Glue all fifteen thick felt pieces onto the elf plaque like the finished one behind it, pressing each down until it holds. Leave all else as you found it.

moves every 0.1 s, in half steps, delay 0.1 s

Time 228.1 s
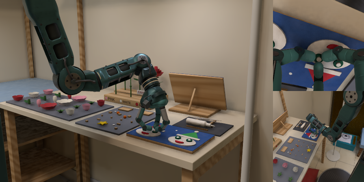C512 R513591496500600500436500577014t500485637i513508637m487508637e443540480

R500510500
R501510503
hold
R498506499
R498506499m498501501
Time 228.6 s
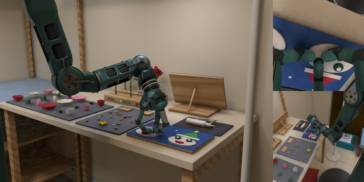C512 R513592496500600500436500577013t500485637i513508637m488507636e443540479

hold
Rm498501502
Rm498501503
Rm497502503
hold
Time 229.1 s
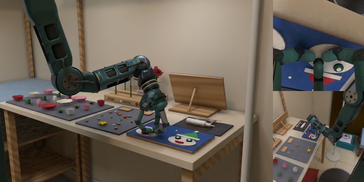C512 R513592496501600500436500577013t500485637i513508637m488507635e443540479

Rm497502504
R498502499
R499496497
R501492498m496502504
R500490500
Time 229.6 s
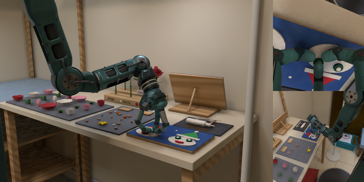C512 R513592496500600500436500577014t500485637i513508637m486508637e443540479

R499478502m498501501
R497462503m501499498
R480452516500496500500m502499498
R454450537499488502500m502499498
R429462555499482502500
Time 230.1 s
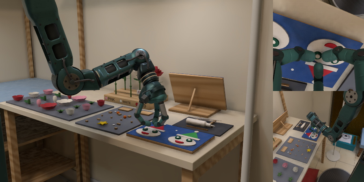C512 R511584498500600500434500575015t500485637i513508637m485508637e442541480

R416480567500480500500
R410498571500480500500
R407508572499480502500
R411516569501480503500
R418524566501480503500
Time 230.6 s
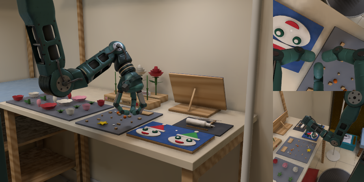C512 R488581515501600499422501563014t500485637i513508637m486508637e432542479

R432528554501482503500
R449526539502486501500
R470518524502492501500
R487510510
hold
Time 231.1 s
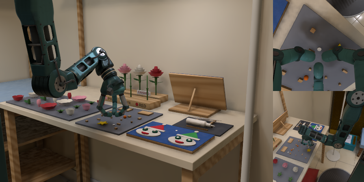C512 R475586526500600500415501553014t500485637i513508637m486508637e429542478

R500500500
hold
R502510501
R503528499
R503540499
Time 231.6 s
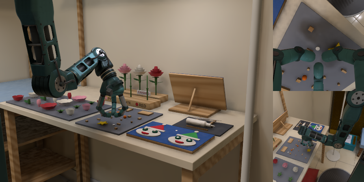C512 R475589526500600500415500553014t500485637i513508637m486508637e429542478

R502538501500502500500
R500530500
R500518500
R500512500
hold
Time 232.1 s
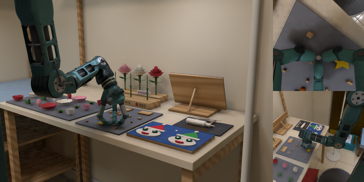C512 R475596526500600500416500554014t500485637i513508637m486508637e429542478

hold
R500500500
Rt500505500i495497500m505497500
hold
Rt500505500
Rt500505499i495497499m505497499
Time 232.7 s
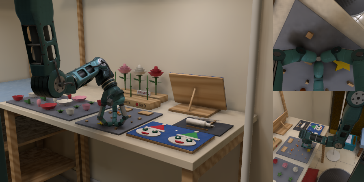C512 R475596526500600500416500554006t500489637i510506637m490506637e429542478

Rt500501498i498499498m502499498
Rt500503497i495497496m505497496
hold
hold
R500478500i495497496
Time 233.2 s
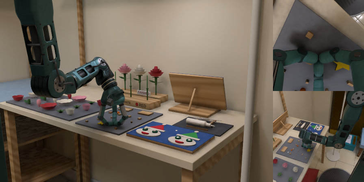C512 R475596526500600500416500554004t500490636i509505637m491505636e429542478

R503452497
R519426486i496498497
R538418472m504498497
R565436453t500502498
R586466439
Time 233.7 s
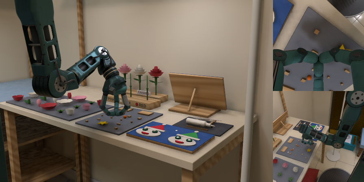C512 R483580521500600500415500553004t500490636i509505637m491505636e431542479

R597488430t500502499
R597496428
R600500427
R600502427
R599508429m503498498
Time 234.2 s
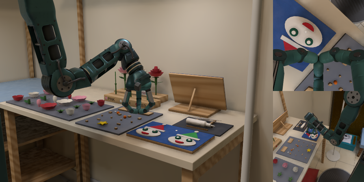C512 R505578504499600500416499554004t500490636i509505637m491505636e440541479

R598514431
R593522433
R585526438501502498500
R568526452
R546520467
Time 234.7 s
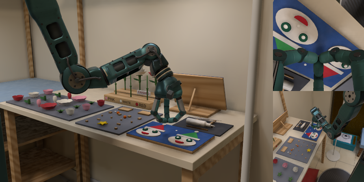C512 R530583485499600500416499554004t500490636i509505637m491505637e453538478

R524512484
hold
R500500500498500499500
R499500502
hold
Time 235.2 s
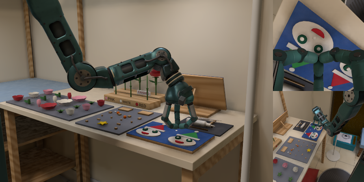C512 R533584483500600500416500554004t500490636i509505637m491505637e455537478

R499504502i495497496m504497496
R499518502t500504497i493496494m506496495
R499532502
R500536500
R500530500
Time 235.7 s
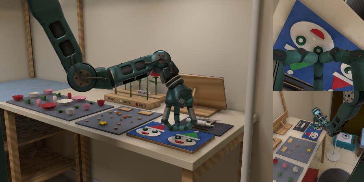C512 R533589484499600500416500554004t500490636i509505637m491505636e455537477

R500520500
R500512500
R500508500
Rt500503498i495497496m505497496
R500504500t500501500i498499499m502499499
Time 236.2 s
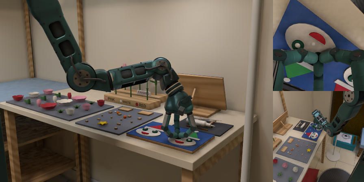C512 R533593484500600500416500554004t500490636i509505636m491505636e454537477

Rt500499500i501500500m499500500
Rt500498500i501501500m499501500
Rt500497500i502501500m498501500
Rt500497500i503502500m497502500
Rt500497500i504502500m496502500
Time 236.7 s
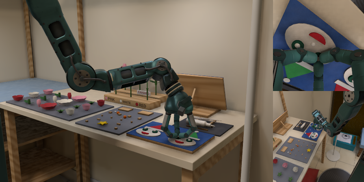C512 R533593484500600500416500554008t500487636i510506636m489506636e454537477

hold
R500498500
R500492500i500500501
R497484503
R488486508
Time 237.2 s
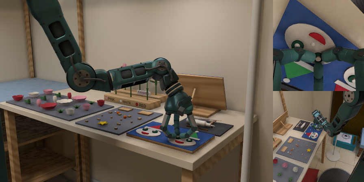C512 R533592484500600500416500554014t500485636i513508637m486508636e454537477

R479492513
R483502510m501500500
R491508505
R500510500
R501510498
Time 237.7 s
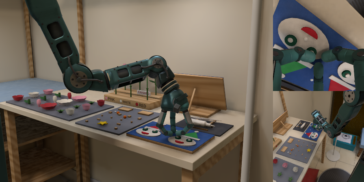C512 R530592486500600500416500554013t500485636i513507637m487508636e452538478

R501508498i501500500
R500506500t500499501
hold
Rt500498503
hold
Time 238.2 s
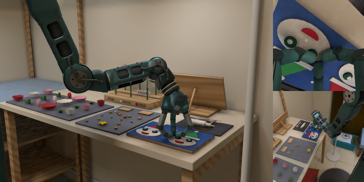C512 R530593485500600500416500554013t500486635i513508637m487508636e452538478

hold
Rt500497503
hold
R499502502t500497504
R499496502t500496504
R499492502
R500490500
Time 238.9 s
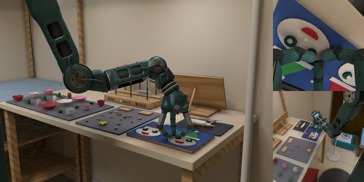C512 R530592486500600500416500554014t500484638i513508637m487508636e452538478

R499476502
R497456503t500502498
R486444524501492498500
R467442553501480498500t500503498i499499500
R446458582500468500500t500503498i498499498m501499499
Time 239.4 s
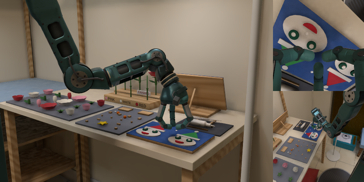C512 R527581491501600500413501549014t500484637i513508637m487508636e450539479

R436480597500464500500t500504498i495497497m504498498
R431496603500462500500t500501499i498499499m501499500
R433500604501460498500t500502498i497498498m503498498
R433500604501460498500t500499501i502501502m499501502
R433500604501460498500
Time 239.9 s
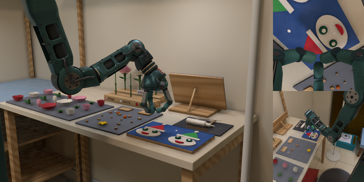C512 R512578514502600500402502520007t500487635i510506635m489506635e441541482

R433502604501462498500
R432502606503462499500
R433502604502462501500
R433504604500460500500
R435510605501460498500
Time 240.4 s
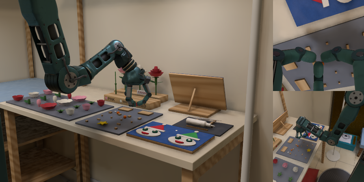C512 R494579541504600501401504486011t500486636i512507637m488507637e437540488

R433518604503460499500
R434524600503462499500
R439530594503464499500
R450528579503470499500
R463522558500478500500
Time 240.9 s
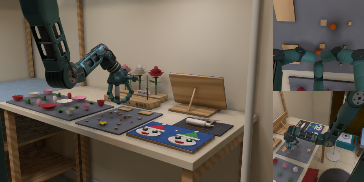C512 R476585568505600502413506452011t500486636i512507637m488507637e435538497

R479512535500486500500
R492504514
R499500502
hold
hold
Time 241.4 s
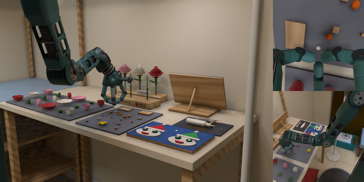C512 R473586573505600503416506446011t500486636i512507637m488507637e435537500

R500500500
R500504500500504500500
R504520502500518500500
R505536504502528501500
R503540503500520500500
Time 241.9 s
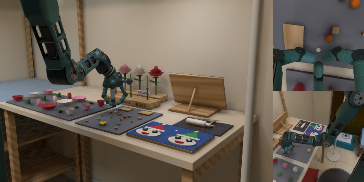C512 R474591573505600503410506457011t500486636i512507637m488507637e435536501

R502534501500508500500
R500522500
R501514498
R500508500
R500504500
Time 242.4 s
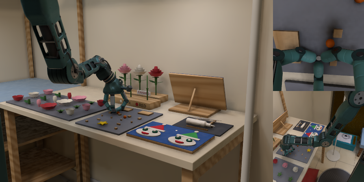C512 R474596573505600502409506459011t500486636i512507637m488507637e435536502

R500502500
Rt500503500i497498500m503498500
Rt500505500i496497500m504497500
Rt500505500
Rt500502500i495497500m505497500
Rt500501499i498499498m503499498
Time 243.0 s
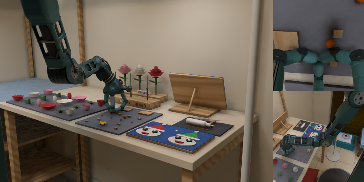C512 R474596573505600503409506459004t500490637i509505637m491505637e435536502

Rt500502498i495497496m505497496
Rt500503497i496498496
Ri495497496
Rt500504497m505497496
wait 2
R500478500
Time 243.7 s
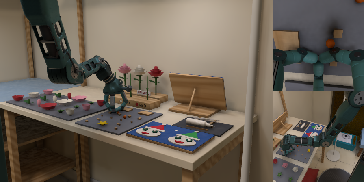C512 R474596573505600503409506459004t500489636i509505636m491505636e435536502

R502450494t500503498i496497497m504498497
R516424478500504500500t500502499i497498498m503498498
R533416453500510500500i498498498m502499498
R552438426499516502500
R565468406499518502500m503498497
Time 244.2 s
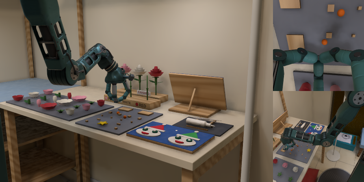C512 R480579565505600503407506464004t500489636i509505636m491505636e436538498

R572492396498520504500i497498498m503498498
R574498395499520502500i498498498m502498498
R574500395497520501500m502499499
R574500394497520501500
R574500395499520502500
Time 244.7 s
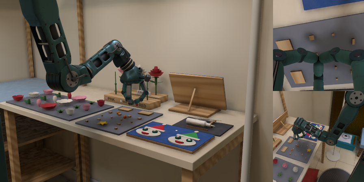C512 R499578538503600501402504481004t500489636i509505636m491505636e438540486

R574502395499520502500
R574500395500520500500
R576500395498520499500
R574502396497520501500
R574506396497520501500i498498498m502498498
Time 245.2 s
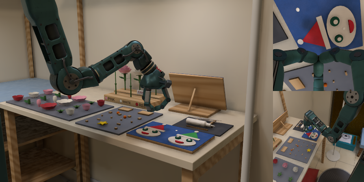C512 R520579508501600501400501501004t500489636i509505636m491505636e444540480

R574512396499520502500i498498499m502498499
R574516396499520502500i498498498m502498498
R570520399500520500500t500502498i498498498m502498498
R565522408498518499500i497498498m502498498
R552518426498514499500m502498498
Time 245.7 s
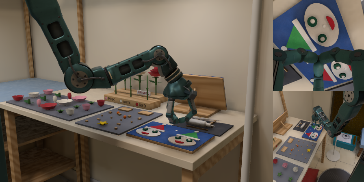C512 R538583482500600500402500518004t500489636i509505636m491505636e455537475

R537512448498510499500m502498498
R518506473498506499500
R506502492t500502499i498498499m501498499
Ri498498499
R499500502i498498499
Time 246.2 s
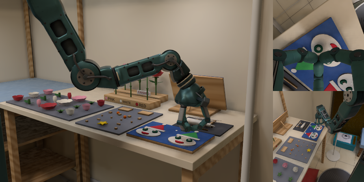C512 R541585477500600500402500522004t500489636i509505637m491505636e459536474

R500502500t500503498i497497497m502498498
R500516500i496497496m503497497
R500532500i496497496m504497497
R499536502i496497496m504497497
R499530502i496497496m504497497
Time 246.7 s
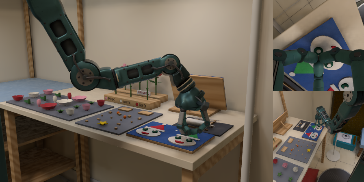C512 R542590477500600500402500521004t500489636i509505636m491505636e459536474

R500522500i496496496m504497497
R500514500i496497497m504497497
R500506500
R500504500i497497498m503498498
Rt500501499i499499499m501499499
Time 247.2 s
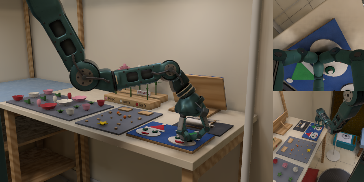C512 R542593477500600500402500521004t500489636i509505636m491505636e459536474

Rt500499500i501500500m499500500
Rt500498500i501501500m499501500
R500504500t500497500i502501500m498501500
Rt500497500i503502500m497502500
Rt500497500i503502500m497502500
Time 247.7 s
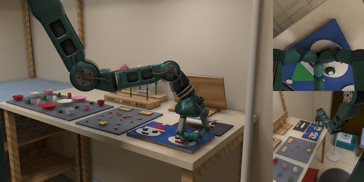C512 R542593477500600500402500521009t500487636i511507636m489506636e459536474

Rm497502501
R500498500
R501492498
R502484496
R506486485
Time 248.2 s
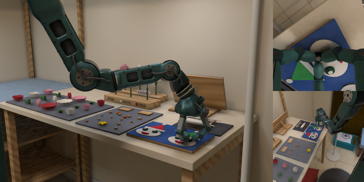C512 R542591477500600500402500521014t500485636i513508636m487508637e459536474

R509492478
R506502481
R503506493i500500501
R500510500
R499510502
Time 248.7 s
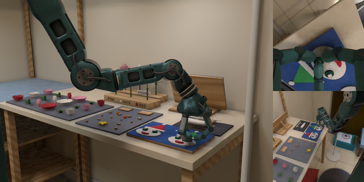C512 R543592474500600500402500521014t500485636i513508637m487508636e460535473

R497508501
R497506501
hold
R498506499
hold
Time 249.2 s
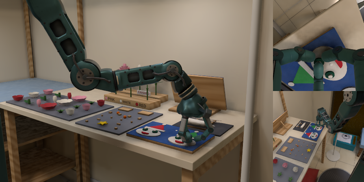C512 R543592474500600500402500521013t500485636i513508637m488507635e460535473

Rm498501502
Rm498501503
hold
hold
R498500499
R501496498m497501504
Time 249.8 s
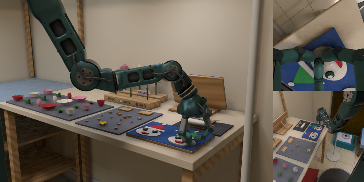C512 R543592474500600500402500521013t500485636i513508637m487507636e460535473

R501492498
R500486500
R497466503m499500500
R494448510m501499498
R474442537500502500500
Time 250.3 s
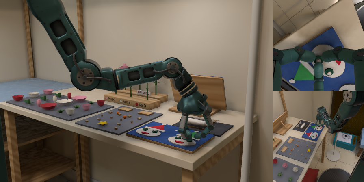C512 R542586474500600500402500521015t500485636i513508637m485508638e460535473

R451448566500504500500t500497500i502501499m499501498
R430468590500506500500t500496500i504502499m497502499
R423486600499508502500i503502500
R422498604501508503500
R425500603502508501500
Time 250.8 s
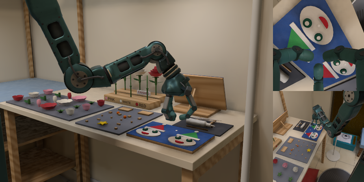C512 R528578494501600499403501526021t500481636i516509636m484510636e449539479

R423502602502508501500
R423502602499508502500
R423502602499508502500
R425504603502508501500
R422510604502508501500
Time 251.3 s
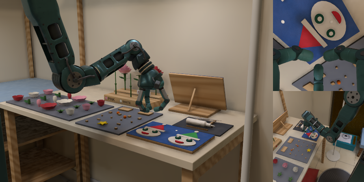C512 R508578520501600499406501533022t500481636i516509637m483510636e442540486

R423518600501508503500
R427526597499506502500
R434530590502506501500
R447526571502506501500
R462518549
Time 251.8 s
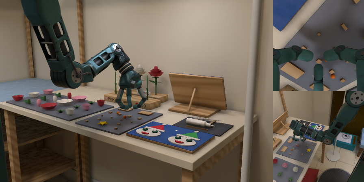C512 R488585546501600500408501539022t500481636i516509637m483510636e439537496

R481510525
R494502508
hold
hold
R503520499
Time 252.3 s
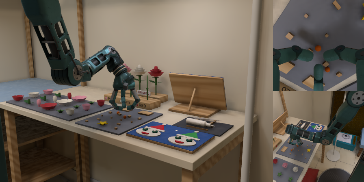C512 R486586549500600500408500540022t500481636i516509637m483510636e439537498

R503538499
R501542498
R501534498
R500524500
R500516500
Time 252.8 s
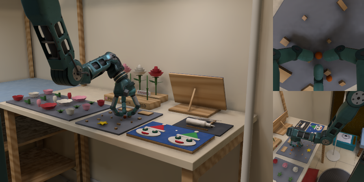C512 R486594549500600500408500540022t500481636i516509637m483510636e439537498

R499508502500500500500
R500504500
hold
hold
Rt500505500i496497500m504498500
hold
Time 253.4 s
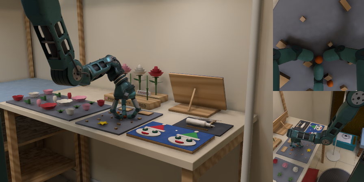C512 R486596549500600500408500540020t500482636i516509637m483510636e439537498

Rt500505500i495497500m504497500
Rt500504501i495497500m504497500
Rt500504501i495497500m504497500
Rt500499500i499499499m501499499
Rt500501498i497498497m503498497
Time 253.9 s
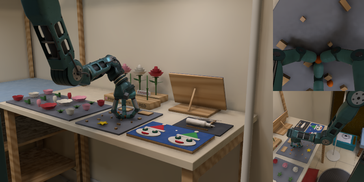C512 R486595549500600500408500540010t500487637i511506638m488507637e439537498

Rt500503496i494497494m506497495
hold
Ri495497496
hold
hold
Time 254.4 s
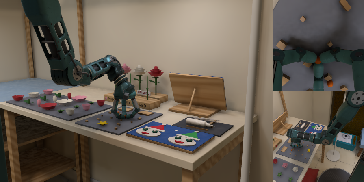C512 R486596549500600500408500540009t500487635i510506636m488507636e439537498

R500478500i496498497m504497497
R502456496500502500500t500502499i496498498
R510434482500510500500t500501499i497498498m503498498
R519428460500520500500
R530442432500530500500i497498498
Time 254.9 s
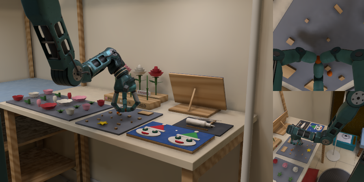C512 R488582544500600500412500548009t500487635i510506636m488507636e440537497

R540468410499540502500
R545488397497546501500i498498498
R546498396498546499500m502498498
R545504397498546499500
R544510399500546500500m502498498
